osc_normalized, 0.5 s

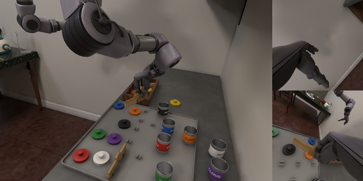R 253 -338 127, 0 0 -100, -3 100 0, 0, tips 15 39 123, 21 53 126, 5 53 125, -12 42 56, -28 40 52. L 454 349 131, 1 46 -89, -96 -25 -14, 96, tips 15 12 123, 26 -105 124, 5 -106 125, -16 -106 122, -40 -102 103. Base. Camera -246 -786 503, 64 61 -47, 71 -70 5

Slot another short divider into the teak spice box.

[0.418, 0.288, -0.056, 0.010, 0.003, -0.541, 1.00, 0.000, 0.000, 0.000, 0.000, 0.000, 0.000, 0.000, 0.000, 0.000, 0.000, 0.000, 0.000, 0.000, 0.000, 0.000, 0.000, 0.000, 0.000, 0.000, 0.000, 0.000, -1.00, 0.000, 0.000, 0.000, 0.000, 0.000, 0.000, 0.000, 0.000, 0.000, 0.000, 0.000, 0.000, 0.000, 0.000, 0.000, 0.000, 0.000, 0.000]
